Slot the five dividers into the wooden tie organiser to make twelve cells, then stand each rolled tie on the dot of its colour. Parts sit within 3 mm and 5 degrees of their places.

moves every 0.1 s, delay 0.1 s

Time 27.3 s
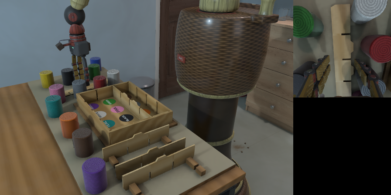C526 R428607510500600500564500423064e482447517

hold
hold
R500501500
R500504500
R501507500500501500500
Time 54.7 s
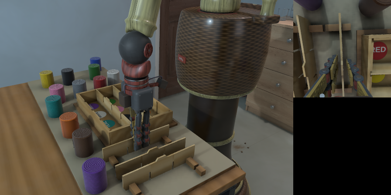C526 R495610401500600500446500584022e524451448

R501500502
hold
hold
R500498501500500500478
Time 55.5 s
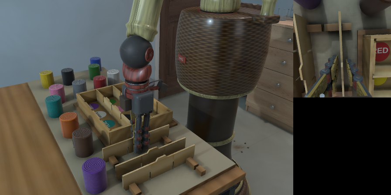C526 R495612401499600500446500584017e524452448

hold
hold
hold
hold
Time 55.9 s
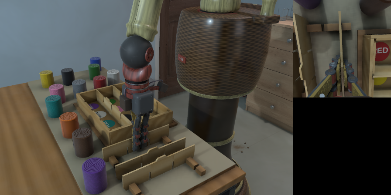C526 R495612401499600500446500584003e524452448

hold
R501496501
R501490501
R500480503
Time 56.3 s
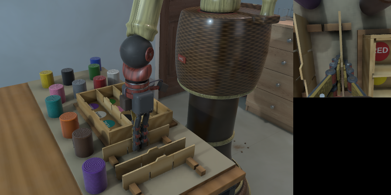C526 R495611401499600500446500584003e524452448

R499469505
R496463514
R492463527
R488470539
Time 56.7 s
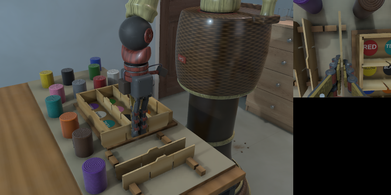C526 R493599405499600499446500584003e526442452

R486479546
R485488551
R484494553
R484497552
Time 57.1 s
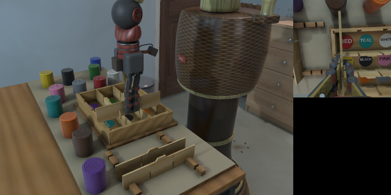C526 R487591424500600499446501584003e522432464

R484499552
R485501550
R487503545
R491506534
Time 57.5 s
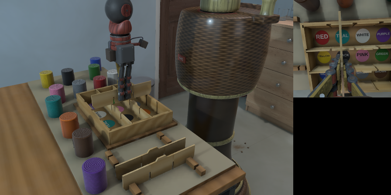C526 R480592445500600499446501584003e516428475

R495507520
R497505509
R499501503
R500499502
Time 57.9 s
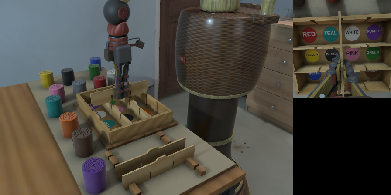C526 R477595452500600500446500584003e513430479

hold
hold
hold
R500503501
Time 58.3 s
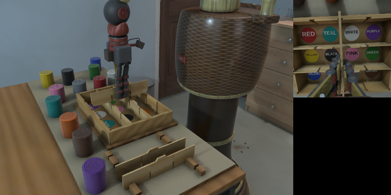C526 R477595452499600500446500584003e512430479

R500507501
R500511501
R500512501
R501514501
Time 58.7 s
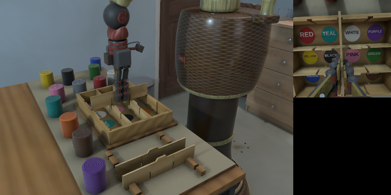C526 R477599452500600500446500584003e511433478

R501516501
R501519502
R501519502
R501514501
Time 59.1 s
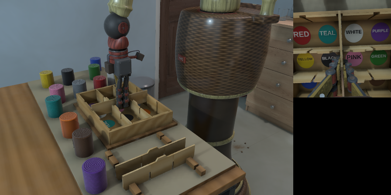C526 R477607452500600500446500584003e508439476

R501508501
R500503501
hold
hold
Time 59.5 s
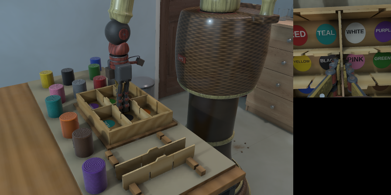C526 R477610452499600500446500584003e507443475

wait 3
R500500501
hold
hold
R500500501500500500511
hold
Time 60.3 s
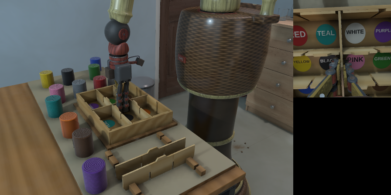C526 R477610452499600500446500584003e507443475

hold
hold
hold
hold
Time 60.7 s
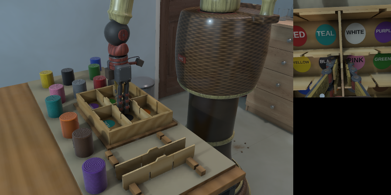C526 R477611452500600500446500584017e507443475

hold
hold
hold
R501493501
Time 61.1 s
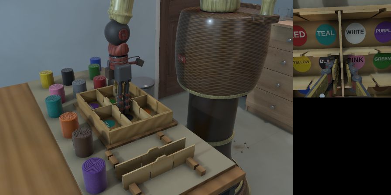C526 R477611452499600500446500584017e507443475

R501485501
R500473501
R500463501
R501454501
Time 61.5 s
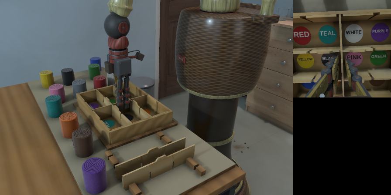C526 R477603452499600500446500584017e509438476

R503451499
R505458489
R509469477
R514483464
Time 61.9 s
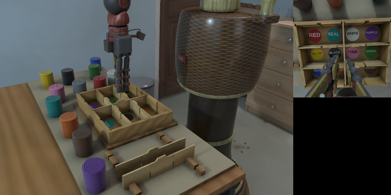C526 R478585449499600499446500584017e516424481

R517493455
R520500451
R521502451
R521502451
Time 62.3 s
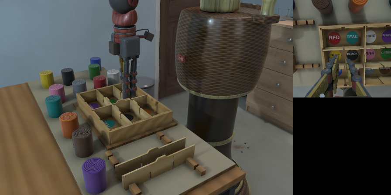C526 R486583430499600501446499584017e523423472

R520503451
R520503451
R520503451
R520503450
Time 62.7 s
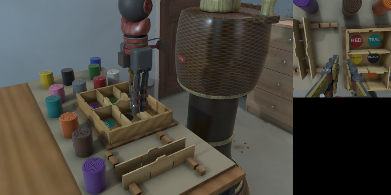C526 R495585409499600501446499584017e528429460

R520505452
R518506457
R515508465
R510508477
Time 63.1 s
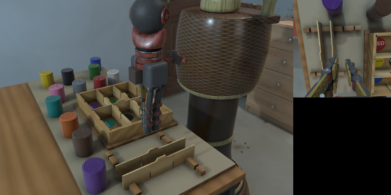C526 R503588389499600501446499584017e534436449

R505507488
R502503497
hold
hold
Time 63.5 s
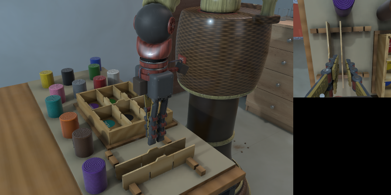C526 R505591384500600500446499584017e535440445

R500498501
R500499501
R500503501
R500509501
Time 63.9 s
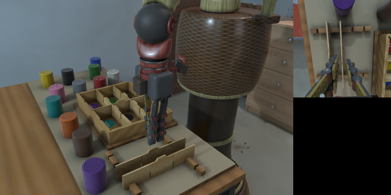C526 R505591384500600500446500584017e535440445

R501521501
R501530501
R501535502
R501533501
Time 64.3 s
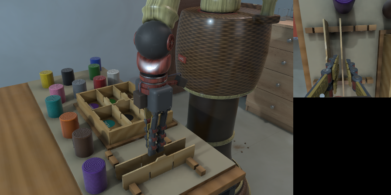C526 R505602384500600500446500584017e533447442

R501525502
R501514502
R500504502
hold
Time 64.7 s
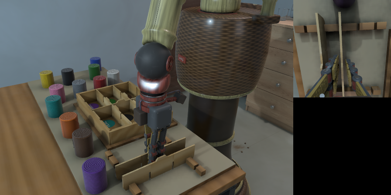C526 R505612384500600500446500584017e532456439

R501498501
hold
hold
hold
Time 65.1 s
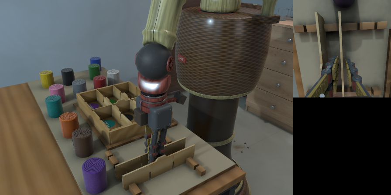C526 R505612384500600500446500584017e532456439

hold
R501497502
hold
R500497501
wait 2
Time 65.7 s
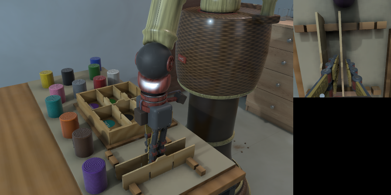C526 R505612384500600500446500584017e532456439

R501498501499500500483
hold
hold
hold
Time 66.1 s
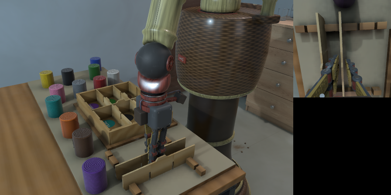C526 R505611384500600499446501584017e532456439

hold
hold
hold
hold
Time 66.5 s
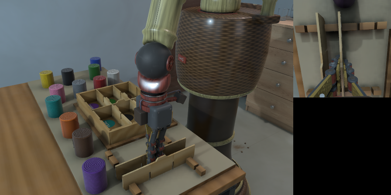C526 R505611384500600499446501584004e532456439

hold
hold
R500495502
R500490502
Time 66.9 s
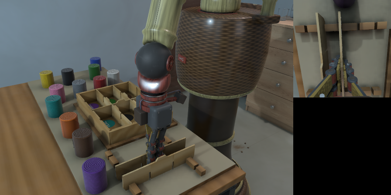C526 R505612384500600499446501584003e532456439

R500481503
R499471507
R496466517
R491467531501500500500
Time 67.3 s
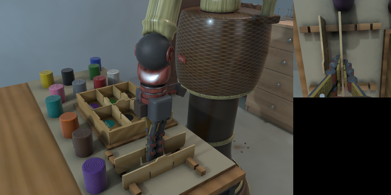C526 R505605385499600499446501584003e533450442

R487474542
R485481548
R484489551
R484492551
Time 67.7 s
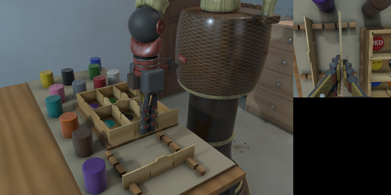C526 R499594401499600499446501584003e530437452

R484495552
R484496552
R485498550
R487500544
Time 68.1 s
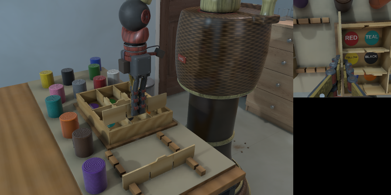C526 R492592422500600499446501584003e524431463

R490503534
R494506521
R497505510
hold
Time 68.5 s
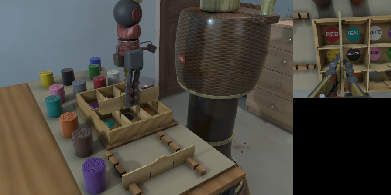C526 R487594436500600499446500584003e519430469

hold
hold
hold
R500503501
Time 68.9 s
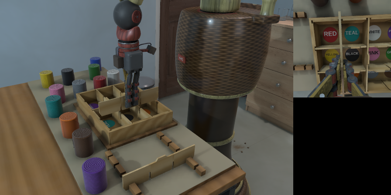C526 R487595437499600500446500584003e519431469

R500507501
R501511501
R500512501
R501514501
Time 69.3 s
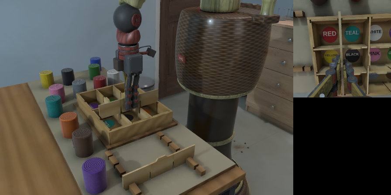C526 R487598437499600500446500584003e518433468

R501516501
R501519502
R500519501
R500514501
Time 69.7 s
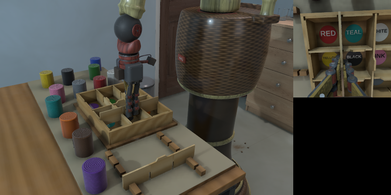C526 R487605437499600500446500584003e516439466

R500508501
hold
R501499502
R501499501
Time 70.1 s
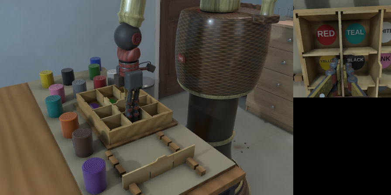C526 R487610436500600500446500584003e514443465

hold
R500499501500500500516
hold
hold
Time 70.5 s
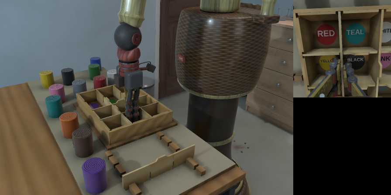C526 R487610437500600500446500584003e514443465

hold
hold
hold
hold
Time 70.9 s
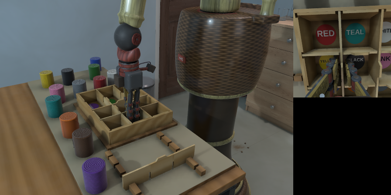C526 R487610437500600500446500584019e514443465

hold
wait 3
R501492501
R501485501
R500471501
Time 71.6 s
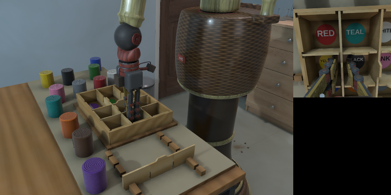C526 R487610437500600500446500584022e514443465

R500460501
R501452500
R502451498500500500500
R506458487
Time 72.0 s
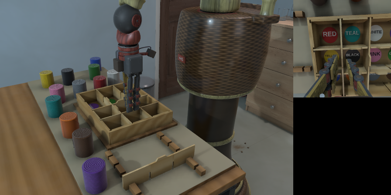C526 R487595436499600500446500584022e519431469

R510470474
R515485461
R517495452
R519501448
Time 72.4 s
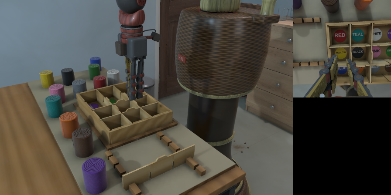C526 R491582427499600500446500584022e526423468

R520503449
R520503450
R520503450
R520504449
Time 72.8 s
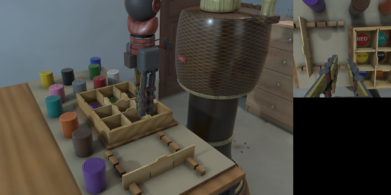C526 R499584405499600501446499584022e532429456

R520505450
R518507454
R515508461
R510509475
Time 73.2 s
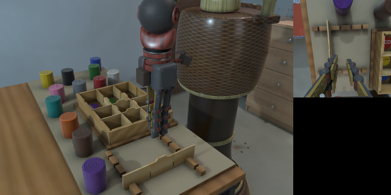C526 R508587383499600501446499584022e537437445

R505508488
R502504498
hold
R500498502
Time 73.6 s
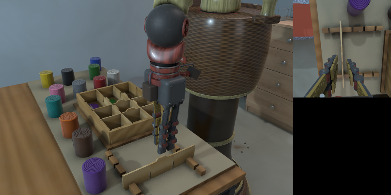C526 R511591376499600500446499584022e538442441

Re502510503
hold
hold
R501502501
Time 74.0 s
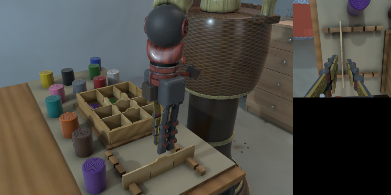C526 R511591376499600500446500584022e539443441

R501509501
R501521501
R500530501
R500536501
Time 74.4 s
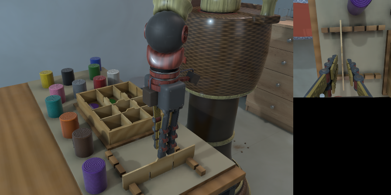C526 R511596376499600500446500584022e538447440

R500534501
R501524502
R501513502
R501504502
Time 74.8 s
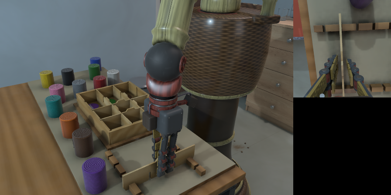C526 R510610376500600500446500584022e536458436

hold
R500498501
hold
R500499501500500500478
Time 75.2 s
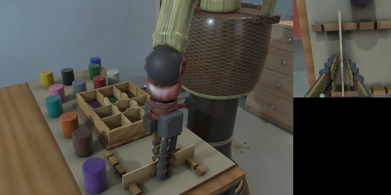C526 R511612376499600500446500584022e536459436

hold
hold
Re501507502
hold
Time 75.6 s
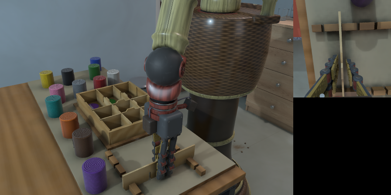C526 R510612376499600500446500584016e536459436

hold
hold
hold
hold
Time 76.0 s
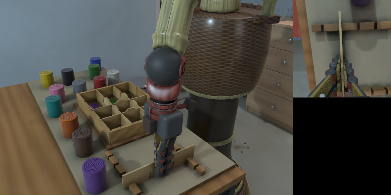C526 R510612376499600500446500584003e536459436

hold
R501496501
R501492501
R500486502
